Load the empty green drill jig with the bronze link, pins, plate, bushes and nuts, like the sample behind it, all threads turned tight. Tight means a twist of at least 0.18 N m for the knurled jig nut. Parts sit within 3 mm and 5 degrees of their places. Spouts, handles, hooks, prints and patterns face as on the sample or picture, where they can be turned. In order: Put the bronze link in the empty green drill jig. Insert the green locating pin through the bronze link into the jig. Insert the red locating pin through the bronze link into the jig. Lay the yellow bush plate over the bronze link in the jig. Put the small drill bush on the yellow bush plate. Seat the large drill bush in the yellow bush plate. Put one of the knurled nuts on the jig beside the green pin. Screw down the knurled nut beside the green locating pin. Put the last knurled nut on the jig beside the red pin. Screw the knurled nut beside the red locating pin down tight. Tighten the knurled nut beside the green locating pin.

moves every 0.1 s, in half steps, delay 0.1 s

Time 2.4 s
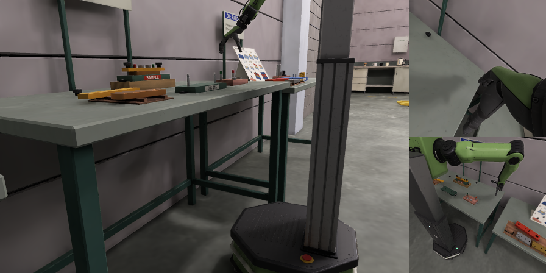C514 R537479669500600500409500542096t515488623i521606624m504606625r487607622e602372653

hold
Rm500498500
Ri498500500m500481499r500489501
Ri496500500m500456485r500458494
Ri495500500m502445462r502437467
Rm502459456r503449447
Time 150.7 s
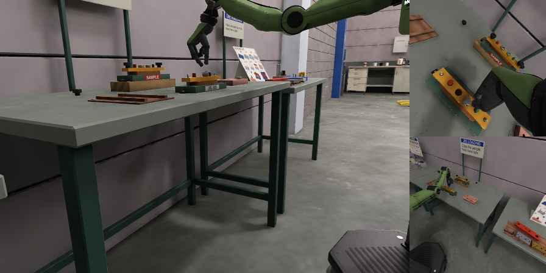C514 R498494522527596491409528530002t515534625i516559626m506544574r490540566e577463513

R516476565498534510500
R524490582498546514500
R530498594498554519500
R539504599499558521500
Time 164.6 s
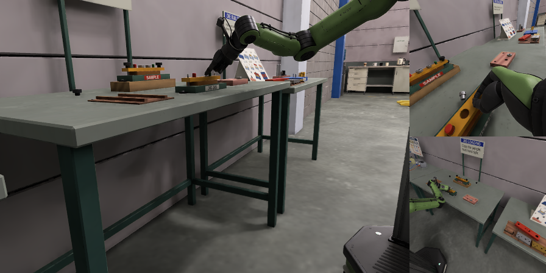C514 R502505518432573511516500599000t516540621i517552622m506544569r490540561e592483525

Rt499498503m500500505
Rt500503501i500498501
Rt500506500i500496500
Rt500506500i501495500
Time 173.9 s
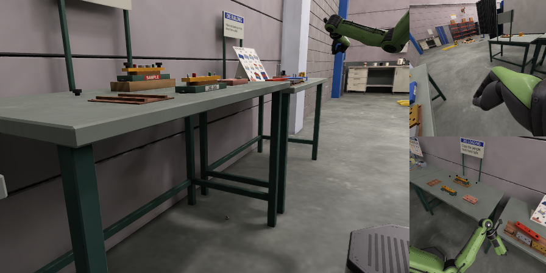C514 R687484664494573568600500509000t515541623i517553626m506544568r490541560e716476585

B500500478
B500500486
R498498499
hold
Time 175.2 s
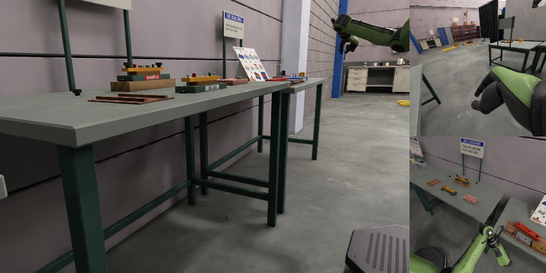C514 R696484664496577564599493514011t515529624i516566626m506544572r490540563e725475583

R486492504484468472500t500495500m500500502
R486492504484466472500t500499500i500501500m500500502
R486492504484468472500i500499500
R486492504484468472500
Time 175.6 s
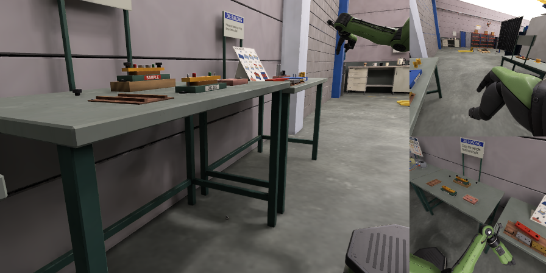C514 R694482664498584554589477539029t515517624i515577626m506544574r490540566e726474584

R486492504484468472500
R485494503484468472500t500501500
R485494503484468472500
R485494503484468472500
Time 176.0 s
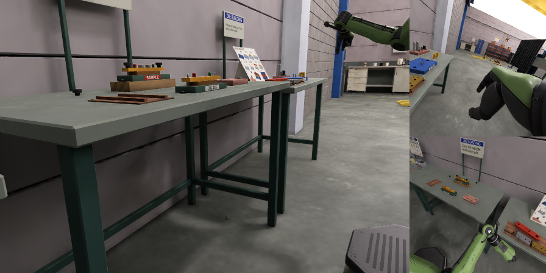C514 R692481664505590543571466562028t515517624i515576626m506544574r490540566e725474584

R486494504484472475500
R489496503487478479500
R492496502490484485500
R495498501496490491500
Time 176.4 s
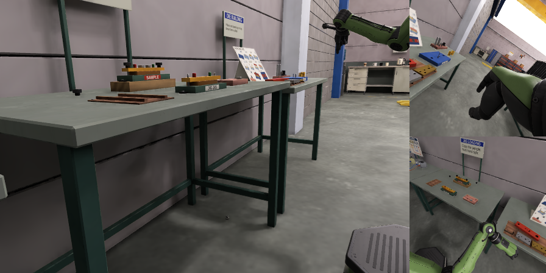C514 R689480665515593534549463579027t515518624i515576626m506544574r490540566e723474585

hold
hold
R500498500498500499500
hold
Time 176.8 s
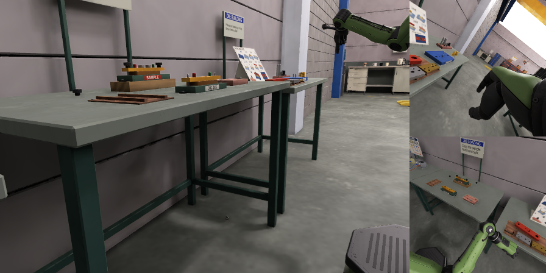C514 R689480665517593533544462582027t515518624i515576626m506544574r490540566e722474585

R498500499500500500500
hold
hold
B500500505
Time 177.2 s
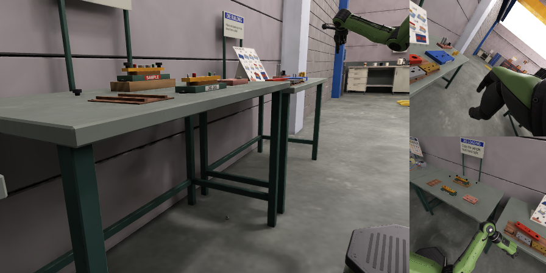C514 R689480665517593533544463582027t515518624i515576626m506544574r490540566e722474585

B500500515
B500500527
B500500538
R497500498 B500500547
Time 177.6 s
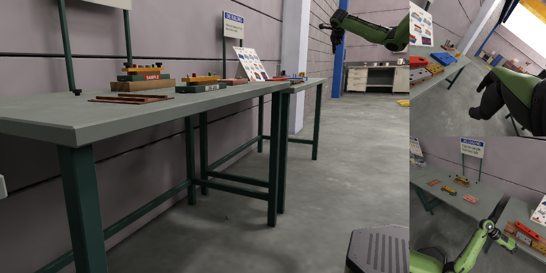C514 R681480665516593534540463584027t515518624i515576626m506544574r490540566e717474586

B500500556
B500500563
R498498499 B500500569
B500500574
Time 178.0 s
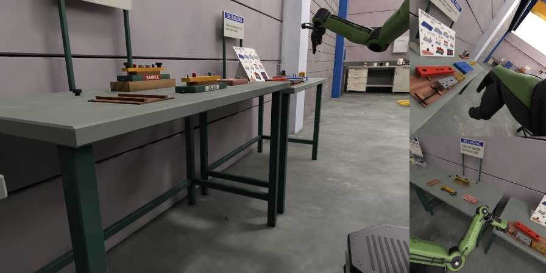C514 R648480660510593536526463589027t515518624i515576626m506544574r490540566e697474588

R499498499500498500500 B500500577
R497500497 B500500579
R499500498 B500500579
B500500578
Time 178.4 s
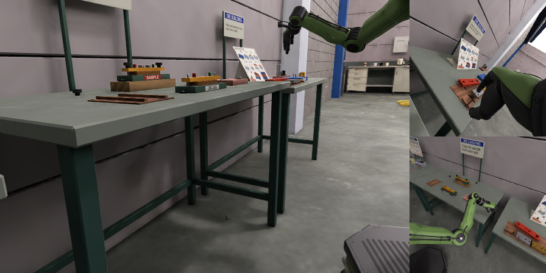C514 R599480641501593537502463593027t515518624i515576626m506544574r490540566e662474584

B500500576
B500500571
B500500565
B500500558
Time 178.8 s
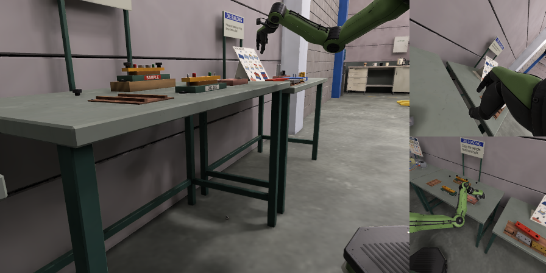C514 R562480616493593536481463591027t515518624i515576626m506544574r490540566e637474574

B500500549
B500500540
R501500502 B500500530
R500500502500502500500 B500500519
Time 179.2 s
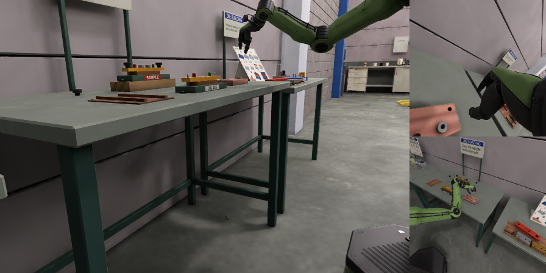C514 R544480598488593535470463588027t515518624i515576626m506544574r490540566e625474568

R502500502
R502498502
hold
hold
